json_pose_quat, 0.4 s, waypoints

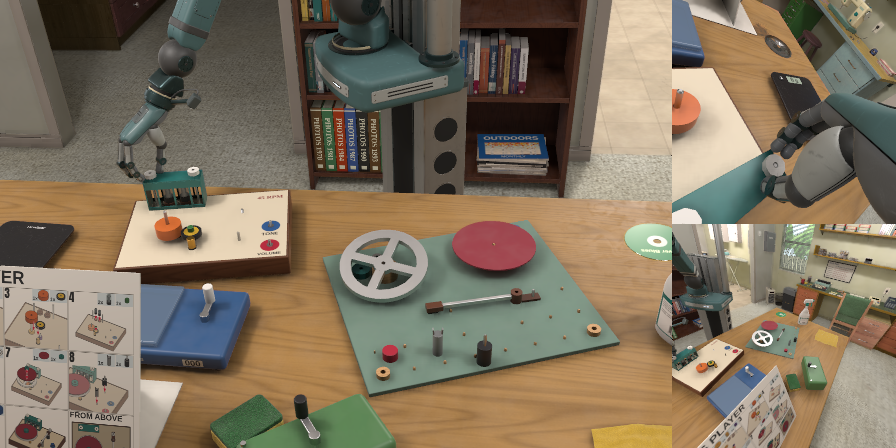R 597 162 131, -1 9 -100, 99 14 0, 28, tips 13 25 124, 24 66 125, 8 69 126. Base. Camera 679 1598 924, -26 -78 -57, -93 36 -6
{"arm": {"position": [0.597, 0.162, 0.131], "rotation": [0.032, -0.654, -0.755, -0.029], "gripper": 0.028, "thumb": [0.013, 0.025, 0.124], "index": [0.024, 0.066, 0.125], "middle": [0.008, 0.069, 0.126]}, "base": [0.000, 0.000, 0.000]}

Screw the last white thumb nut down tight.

{"arm": {"position": [0.596, 0.163, 0.131], "rotation": [-0.029, -0.563, -0.825, 0.023], "thumb": [0.015, 0.025, 0.124], "index": [0.024, 0.068, 0.126], "middle": [0.007, 0.069, 0.125]}, "base": [0.000, 0.000, 0.001]}
